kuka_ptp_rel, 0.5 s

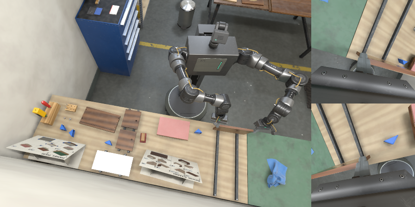R joints 102 -6 -101 86 -72 -5 21, 549 77 182, 30 13 -94, -28 -94 -22, 0. L joints 105 52 -108 96 -63 7 -43, 589 355 180, 25 -22 -94, 0 -97 22, 0. Torso joints 734. Base. Camera 954 -408 1518, -40 1 -92, -1 100 1

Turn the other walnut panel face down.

R: PTP_REL {A1 -0.53, A2 -0.12, A3 -0.87, A4 -10.39, A5 1.81, A6 22.88, A7 -5.78}
R: GRIP(0.1)
L: PTP_REL {A1 4.52, A2 -11.97, A3 -12.30, A4 -14.48, A5 -9.11, A6 20.71, A7 -3.68}
L: GRIP(0.2)
